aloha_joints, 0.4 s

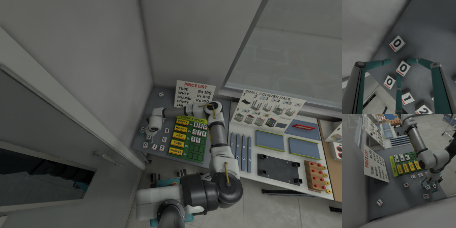R joints 77 17 -109 90 -104 49 2, 444 133 21, 7 32 -95, -22 -92 -32, 52, tips 0 -32 199, 28 17 199, -28 16 199. Torso joints 448. Base. Camera 44 -12 1153, 45 -5 -89, -12 -99 0
[1.343, 0.290, -1.901, 1.567, -1.824, 0.853, 0.033, 0.30, 0.000, -0.032, 0.199, 0.028, 0.017, 0.199, -0.028, 0.016, 0.199, 0.448, 0.000, 0.000, 0.000]

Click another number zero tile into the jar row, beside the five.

[1.358, 0.301, -1.895, 1.590, -1.818, 0.865, 0.040, 0.07, 0.000, -0.010, 0.193, 0.002, 0.001, 0.191, -0.002, 0.001, 0.191, 0.448, 0.000, 0.000, 0.000]
